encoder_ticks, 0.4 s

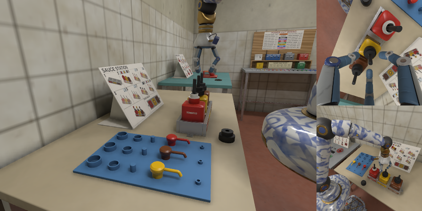R joints 6 26 -39 98 18 62 -54, 430 -271 249, 1 0 -100, 100 6 1, 53, tips 0 -34 147, 30 17 147, -30 18 147. Torso joints 568. Base. Camera 346 524 314, 34 -90 -29, -94 -35 -2
2121,2339,1606,3168,2256,2750,1428,53,0,-34,147,30,17,147,-30,18,147,568,0,0,2048

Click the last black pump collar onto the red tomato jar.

1963,2131,1582,3434,2123,2645,1595,53,0,-35,146,30,18,146,-30,18,147,568,0,0,2048
